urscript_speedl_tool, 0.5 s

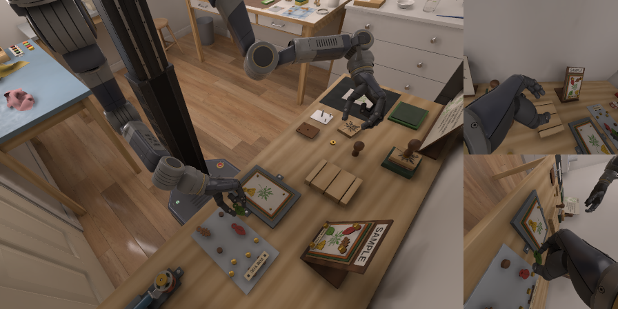R -52 631 304, 39 77 -50, 78 1 62, 11, tips 15 28 124, 15 66 126, 7 43 69, -10 41 61, -21 40 55. L 301 483 487, -55 60 -58, -72 0 69, 40, tips 15 -20 124, 24 -74 126, 7 -75 126, -10 -40 66, -22 -39 60. Base. Camera 1484, -9 77 63, 99 11 0

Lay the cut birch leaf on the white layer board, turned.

speedl(in_tool([0.056, 0.172, -0.041, 0.39, -0.13, 0.42]), a=5) # right
rq_move(255) # right
set_thumb([0.000, 0.000, 0.000]) # right
set_index([0.000, 0.000, 0.000]) # right
set_middle([0.000, 0.000, 0.000]) # right
set_ring([0.000, 0.000, -0.002]) # right
set_little([-0.001, 0.000, -0.002]) # right
speedl(in_tool([0.000, 0.000, 0.000, 0.00, 0.00, 0.00]), a=5) # left
rq_move(149) # left
set_thumb([0.000, 0.000, 0.000]) # left
set_index([0.000, 0.000, 0.000]) # left
set_middle([0.000, 0.000, 0.000]) # left
set_ring([0.000, 0.000, 0.000]) # left
set_little([0.000, 0.000, 0.000]) # left
set_base([0.000, 0.000, 0.000])
